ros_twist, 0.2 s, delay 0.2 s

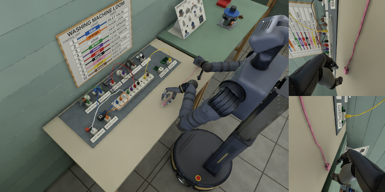R 450 -361 41, 5 -77 -64, 100 6 0, 15, tips 15 26 125, 16 68 126, 6 43 74, -10 40 66, -22 39 59. L 417 131 42, -4 79 -62, -100 -5 0, 16, tips 15 -26 124, 15 -69 125, 7 -44 74, -10 -40 66, -21 -39 60. Base. Camera 6 826 1194, 39 -44 -81, -73 -69 3

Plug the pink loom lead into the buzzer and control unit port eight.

right_twist: {linear: {x: 0.000, y: 0.000, z: -0.008}, angular: {x: 0.00, y: 0.00, z: 0.00}}
right_gripper: {position: 0.015}
right_thumb: {thumb_x: 0.000, thumb_y: 0.000, thumb_z: 0.000}
right_index: {index_x: 0.000, index_y: 0.000, index_z: 0.000}
right_middle: {middle_x: 0.000, middle_y: 0.000, middle_z: 0.000}
right_ring: {ring_x: 0.000, ring_y: 0.000, ring_z: 0.000}
right_little: {little_x: 0.000, little_y: 0.000, little_z: 0.000}
left_twist: {linear: {x: 0.000, y: -0.001, z: -0.010}, angular: {x: 0.00, y: 0.00, z: 0.00}}
left_gripper: {position: 0.016}
left_thumb: {thumb_x: 0.000, thumb_y: 0.000, thumb_z: 0.000}
left_index: {index_x: 0.000, index_y: 0.000, index_z: 0.000}
left_middle: {middle_x: 0.000, middle_y: 0.000, middle_z: 0.000}
left_ring: {ring_x: 0.000, ring_y: 0.000, ring_z: 0.000}
left_little: {little_x: 0.000, little_y: 0.000, little_z: 0.000}
cmd_vel: {linear: {x: 0.000, y: 0.000}, angular: {z: 0.00}}
